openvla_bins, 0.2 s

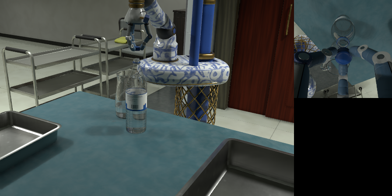R -41 -201 1210, -1 94 34, -100 -4 7, 25, tips 0 -20 146, 19 10 146, -18 11 146. Camera 587, 2 -94 -34

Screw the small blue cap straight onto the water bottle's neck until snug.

128 128 127 128 128 128 18 128 128 128 127 128 128 128 127 128
